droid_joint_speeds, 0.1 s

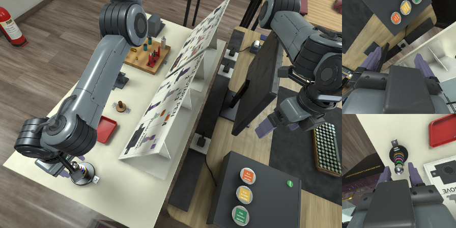R joints 39 8 41 47 70 -69 31, 480 -533 1004, -1 0 -100, -69 73 0, 50. L joints 35 -12 -20 74 7 -110 17, 573 32 1181, 0 0 -100, 0 -100 0, 94. Torso joints 706. Base. Camera 698 -355 1610, -46 23 -86, 28 95 11

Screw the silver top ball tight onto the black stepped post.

[0.01, 0.10, -0.39, 0.18, 0.69, -0.36, -0.48, 0.47, 0.00, 0.00, 0.00, 0.00, 0.00, 0.00, 0.00, 0.00, 0.000, 0.000, 0.000, 0.00]
